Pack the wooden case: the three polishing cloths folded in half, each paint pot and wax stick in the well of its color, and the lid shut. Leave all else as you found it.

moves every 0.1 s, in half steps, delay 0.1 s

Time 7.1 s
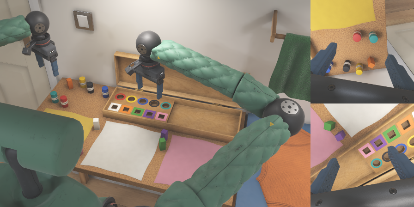C541 R494717511501600500425501566086e594678437 L390716544500600500425500566086e283669478

R500530465500536500500 L559532443499536498500e526506526
R499530467500534500494 L555530446500534500494e529504527
R496530466500534500500 L555530446500536500500
R498532465500536500495e510516491 L555532446500536500495
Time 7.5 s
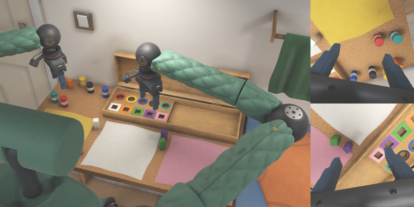C541 R493724505500600500444500583075e597681434 L402723533500600500444500583075e287670482

R501530466500536500500e508512491 L557532446500536500500
R501530466500536500495e508512491 L557530446500536500495
R499532467500536500500 L557530446499534498500
R498530465500534500494 L557532446499536498494
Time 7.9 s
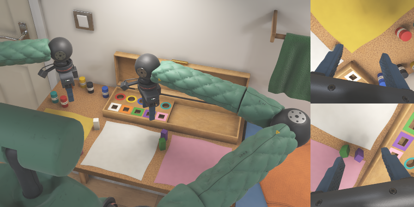C541 R493731498500600500468500595065e599683432 L414730523500600500468500595065e293670487

R498530465500536500500 L557532446500536500500
R499530467500536500495 L555532446500534500495e552508537
R499532467501536502500 L555532445500536500500e554506536
R500532465501534502495 L557532444500536500495e557510538
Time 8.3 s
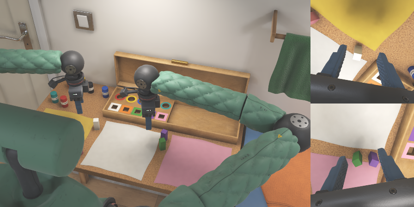C541 R492738492501600500493500600054e601686430 L425738512500600500493500600054e301672494

R500534465500534500500 L557534446500534500500e559514539
R499536467500532500500 L552538449500532500500e556516536
R496546472500526500500 L543548456500526500500
R497562474500520500500 L536560460499520498500
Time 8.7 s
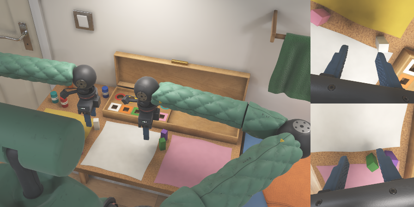C541 R492745485500600500518500598049e603689427 L437745501500600500518500598049e312673501

R496570480500512500500 L525568470499512498500
R497570484500506500497 L513570480500506500497
R497560488e495532504 L506560486e518534513
R498542492 L504542491e513522509
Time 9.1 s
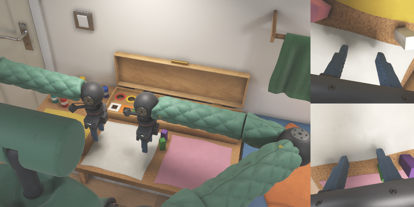C541 R491760481500600500528500596049e604697426 L442760495500600500528500596049e319681505

R498520494 L502522493
hold
hold
hold
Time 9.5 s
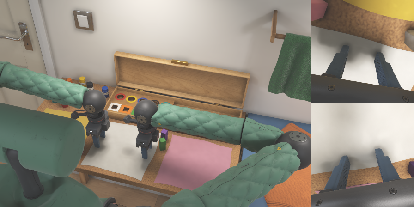C541 R491766480500600500528500596046e604700426 L443766494500600500528500596046e321683506

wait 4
R497496497 L499494496
R497494497
hold
hold
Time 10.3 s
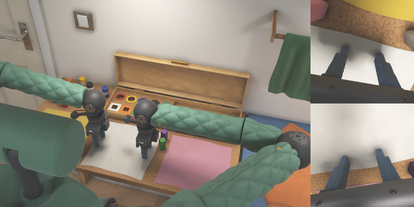C541 R491765480500600500528500596046e604700426 L443765494500600500528500596046e321683506

hold
R499502498 L499502498
R499508498 L499508498
R499512498 L499510498
R499508498 L500508500
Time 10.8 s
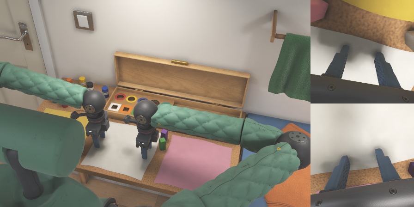C541 R491766480500600500528500596046e604700426 L443766494500600500528500596046e321684506

R499504498 L500504500
L499504498
hold
hold
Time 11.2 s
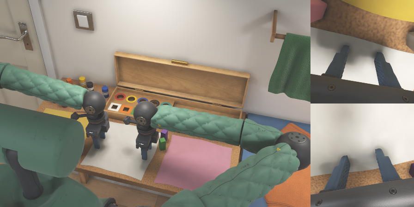C541 R491767480500600500528500596046e604701426 L443767494500600500528500596046e321684507

hold
hold
R499502498500500500492 L500504500500500500492
L500502500
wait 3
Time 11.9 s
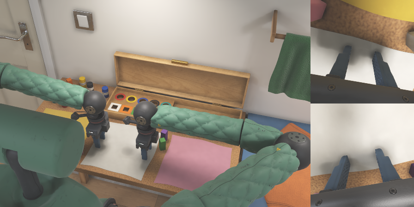C541 R491767480500600500528500596046e604701426 L443767494500600500528500596038e321684507

hold
R499500498
hold
R499502498500500500496 L499502498499500498496
hold
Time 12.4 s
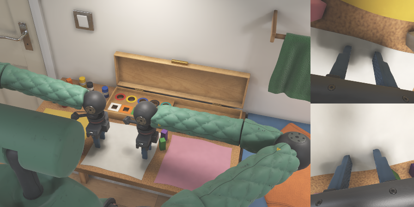C541 R491767480500600500528500596035e604701426 L443767494500600500528500596038e321684507

hold
L499504498
R499502498500500500494 L499504498500500500494
hold
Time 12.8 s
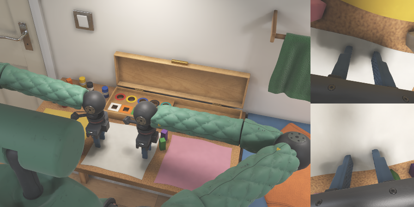C541 R491767480500600500528500596035e604701426 L443767494500600500528500596035e321684506

L499502498
hold
R499502498500500500494 L499502498500500500494
hold
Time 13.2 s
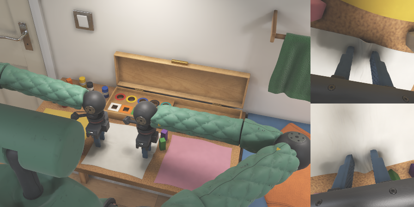C541 R491767480501600500528500596024e604701426 L443767494500600500528500596024e321684506

hold
L499504498
R499502496501500502495 L499504498500500500495
hold
R499502498500500500500 L499502496
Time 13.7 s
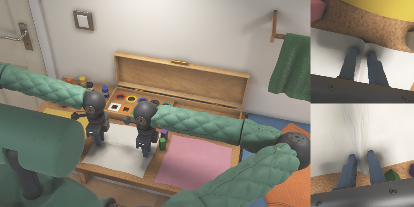C541 R491767480500600500528500596019e604701426 L443767494500600500528500596020e321684506

hold
R499502498500500500494 L499504498500502500494
hold
L499502496
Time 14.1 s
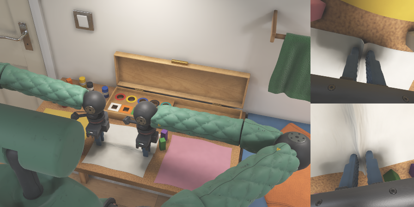C541 R491767480500600500528500596014e604701426 L443767494500600500528500596014e321684506

hold
R499504498500500500495 L499504498500500500496
R499502498
hold
L499502496
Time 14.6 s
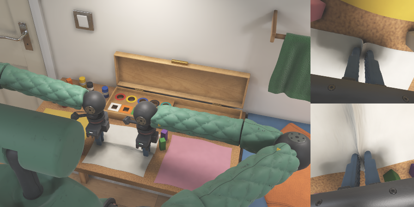C541 R491767480500600500528500596009e604701426 L443767494500600501528499596011e321684506

R499502498500500500497 L499502496498500501496
hold
R501502498500500500504 L499504498500500500504
hold
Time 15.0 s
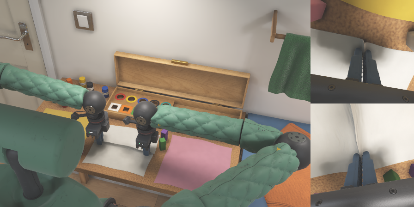C541 R491767480500600500528500596004e604701426 L443767494500600500528500596004e321685506

R499502498500500500495 L499502498500500500495
hold
hold
L498504499
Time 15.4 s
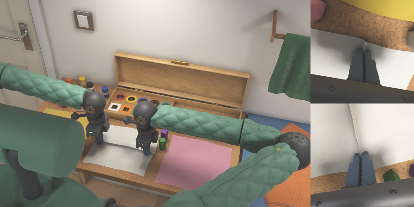C541 R491767480500600500528500596002e604701426 L443767494500600500528500596002e321685506

hold
L499502498
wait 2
R501490498 L499490498
R499476498 L499474498
R499456498 L499456498
R499444496 L498444499
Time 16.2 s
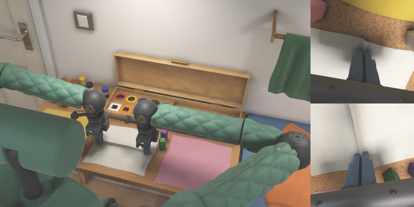C541 R491765480500600500528500596002e604700426 L443765494500600500528500596002e320684506

R499438496 L499440498e501472498
R499438498 L499438498e503470497
R500440500 L499438498e503474497
R500440500 L499442498e499476496
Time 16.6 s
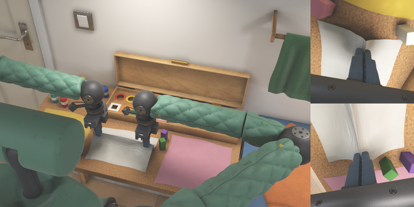C541 R491753480500600500528500596002e604694426 L443753494500600500528500596002e319677505

R500438500 L500438500
R501440498502500499500 L500440500
R500438500 L500438500504498501500
R501438504506500498500e498468501 L501440502506498500500
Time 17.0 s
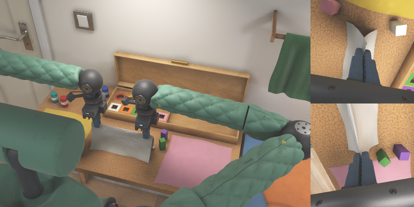C541 R491742480500600500528500596002e604688426 L443741494500600500528500596002e318671504

R502440508510500497500e496468501 L502438508510500497500
R503442510512500497500e499470498 L503442510512500497500
R503444512512500497500 L503444512512500497500
R505450511512500497500 L503450512512500497500
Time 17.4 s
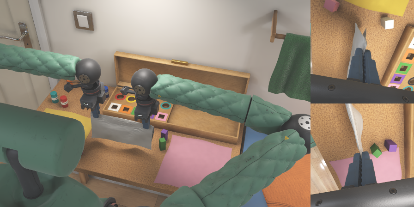C541 R491729482502600506528494596002e604681425 L443729496502600506528494596002e317665502

R502462508510500497500 L503462510510500497500e503482497
R502472506508500498500 L502472506508500498500
R501484502 L501484502
hold
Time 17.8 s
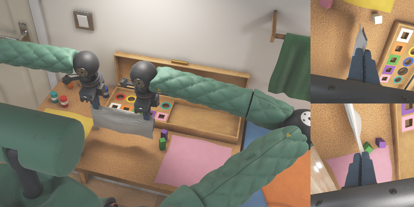C541 R492721484503599513528487595002e604676425 L444721498504599513527487595002e317661501

hold
hold
hold
hold
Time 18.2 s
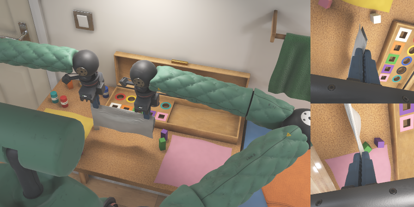C541 R492721484504599513528486595002e604676425 L444721498504599513527486595002e317660500

hold
hold
hold
hold
hold
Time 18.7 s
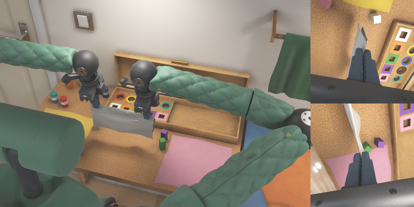C541 R492721484504599513528486595002e604676425 L444721498504599513527486595002e317660500

hold
R518496503502500499500 L518496503502500501500
R536496510504500499500 L536496510504500501500
R559496518506502498500 L559498516506500498500
R573498522508502498500 L571498521508500498500
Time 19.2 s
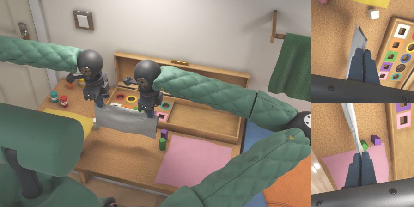C541 R497721486504599515528485595002e606676422 L449721500504599515527485595002e321660502

R578498523508500498500 L578496523510500497500e581494528
R578496523510500497500 L578496523510500497500e578492525
R576494524509500495500 L576496524508500498500e578494523
R574494524507500496500 L574496524508500498500e575498522
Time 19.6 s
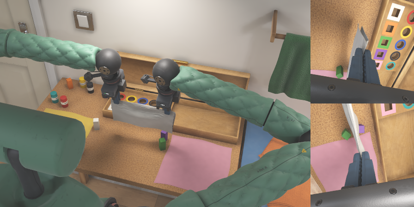C541 R513721491505598520528479594002e612679411 L465721505505598520527479594002e335658507

R574496526507500496500 L574496526508500498500e579502521
R574496524508500498500 L574498524508500498500e574502518
R574496524508500498500 L574498524510500497500e575504516
R574496524508500498500 L574496524509502495500e577506513
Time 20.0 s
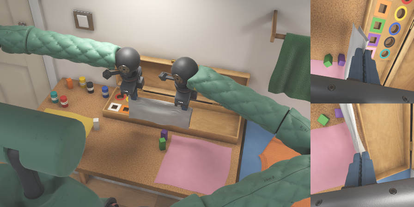C541 R529721497507597525527474593002e617681401 L481720511506597525527475593002e351656511

R572496525507500496500 L572496525507502496500e574508512
R572496527507500496500 L570496525508500498500e574506510
R571496529510500497500 L571498529510500497500e577506507
R572498531510502497500 L574498531510500497500e574506505
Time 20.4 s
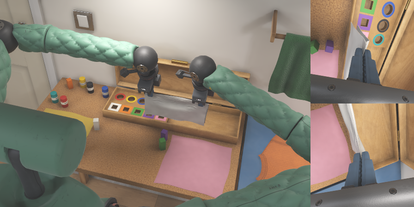C541 R545720502509595529527470591002e621682392 L497720516508595530527469591002e365656513

R568500532508500498500 L570498534507500496500e572512504
R567500537508500498500 L567500539507500496500e572516504
R564502542507500496500 L562504542508500498500e566520504
R560504547507500496500 L559506545510500497500e565518502
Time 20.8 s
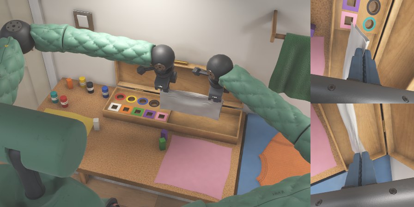C541 R560721510510593534527464590002e622684387 L512721524509594534526465590002e379656513

R555510546508500498500 L555510546510500497500e563520501
R550516544508500498500 L551514546507500496500e558522500
R546524543508500498500 L546524543505500496500
R538530539 L536530539506500498500
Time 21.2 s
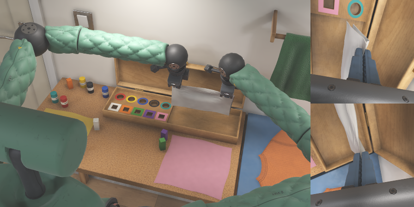C541 R571725520511592538526460588002e623686387 L524724534510592539526460588002e391658513

R528536531504500499500 L526536532
R517540524503500497500 L517540524504500499500
R509534518e495514518 L509536516
R505522509e497508511 L505524509
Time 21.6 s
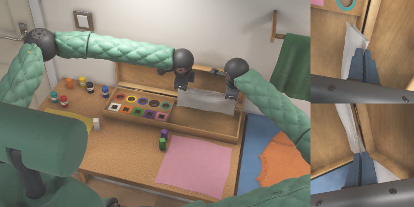C541 R578734527512591540525458587002e622690389 L530734541511591541526458587002e398665514

R501510504 L501510504
hold
L498496501
hold
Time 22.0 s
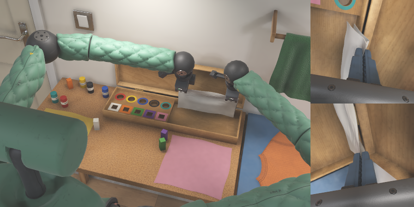C541 R578736528513591541525458587002e622690389 L530736541511590541526457587002e399666514

hold
hold
L495496497
R496494499
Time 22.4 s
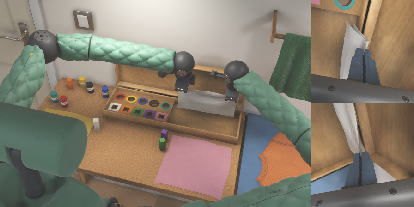C541 R578736528513591541525458587002e622690389 L530736542511591541526457587002e398666514

L496496499
hold
hold
hold
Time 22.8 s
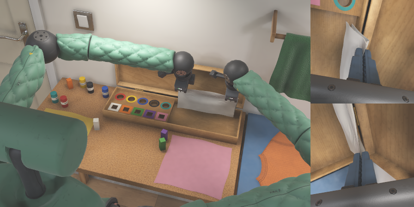C541 R578736528513591541525458587002e622690390 L530736542511591541526457587002e398666514

hold
hold
hold
hold
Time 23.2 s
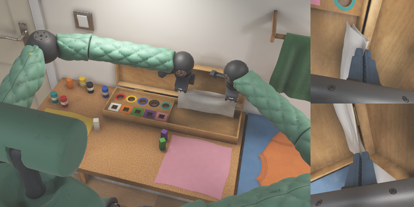C541 R578736528513591541525458587002e622690390 L530736542511591541526457587002e398666514

R498502501501500502500 L498500501499500498500
R498508501 L498506501
R497512497 L497512497
R495514489 L495514489
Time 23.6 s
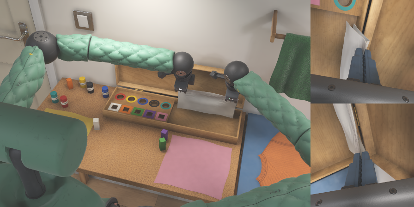C541 R578737528512591541526458587002e622690390 L530737542512591541525458587002e398667514

R492512481500500500500 L492514481498500499500
R490510474498500501500 L491512476
R490510472 L490512472498500501500
R490512472498500501500 L489514470498500501500e506510500
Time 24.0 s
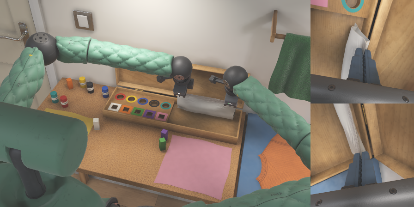C541 R577740524511591540526459587002e623692387 L529740538512591540525459587002e397668515

R490516474496500501500 L490516472496500501500
R490518474496500501500 L490516474496500501500
R490518474496500501500 L491518476494500502500
R490518474494500502500 L491520476
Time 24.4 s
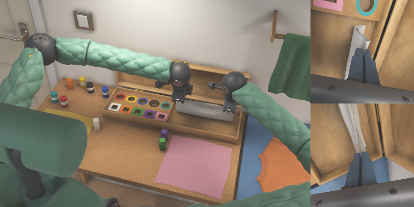C541 R575745518511592538526461588002e624693383 L527745532511592537526462589002e396670515

R491516476494500502500 L490518474496500501500
R491518476494500502500 L490518474496500501500
R491518476496500501500 L491518476494500502500
R491520476496500501500e500502500 L491520476494500502500
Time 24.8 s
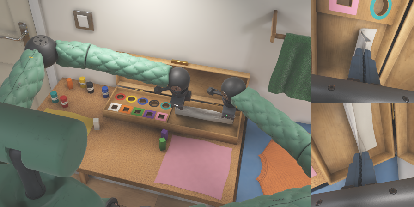C541 R574749514509593534527465590002e624694382 L526749528511593534526464590002e396672515

R491520476494500502500e500504500 L491522478494500502500
R491520478492500502500 L491522478494500502500
R491522478492500502500 L491522478492500502500
R492524479494500502500 L491522478492500502500
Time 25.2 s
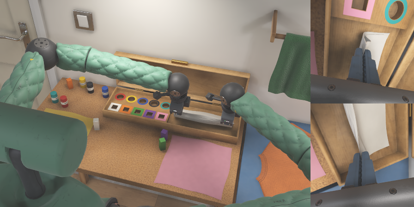C541 R572755509508595530527469591002e625695380 L524754522509595529527469591002e396676516

R492522481494500502500 L492522481494500502500
R492522481494500502500 L492524481494500502500e513522500
R493522483494500500500 L494524485494500502500
R494520487494500500500 L494522487494500502500
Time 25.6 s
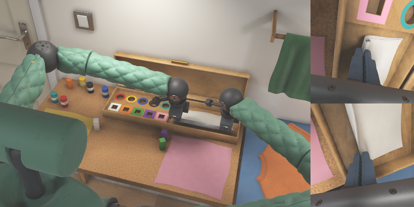C541 R571759505507596526528473592002e625696379 L523759519508596526527473592002e396678516

R495516491496500501500 L495516491
R496510493 L496510493498500501500
R496504495498500501500
hold
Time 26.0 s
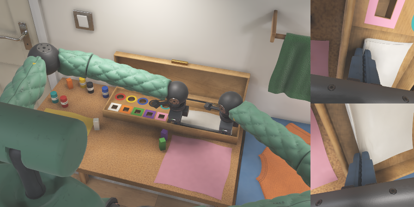C541 R571763504507597524528475593002e625698379 L523763518507597523527475593002e396680516

hold
hold
R498496499500500500514 L498498499500500500514
hold
hold
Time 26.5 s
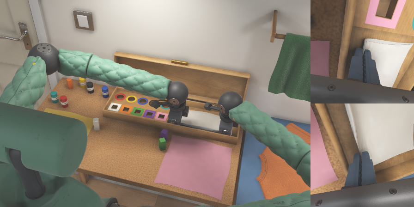C541 R571763504506597523528476593004e625698379 L523763518507597523527476593002e396681516

hold
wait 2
R498496499 L498494499
R497492497 L497492497
R496484495 L496484495
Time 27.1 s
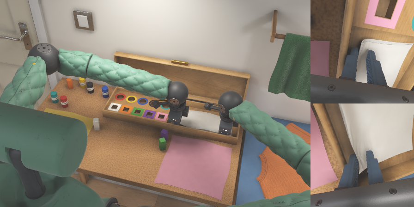C541 R571763504506597523528476593016e625698379 L523763518507597523527476593016e396681516

R496472493 L496474493498500501500
R495462489499498498500 L495464489
R494456487 L492458488498500501500
R494454485498500501507e499484504 L492456486498500501507e501482498
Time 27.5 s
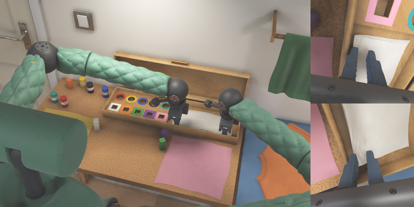C541 R570756502507597523527476593016e625696378 L522756516507597522527477593016e395678516

R491456484494502502500 L491456484496500501500
R489458482494500502515 L489456482494500502510
R484458482494500502500 L486458481492500502500
R484460482494500502506 L484462482494500502506
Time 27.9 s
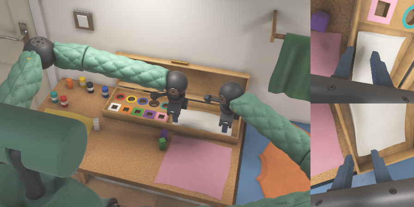C541 R569749499506598520527479594031e625693377 L521749513506598519527480594030e393674516

R484462482494500502500 L486464481494500502500
R487468485494500502503 L487470485494500502504
R490474488 L490476488
R494484493 L491482492498500501500
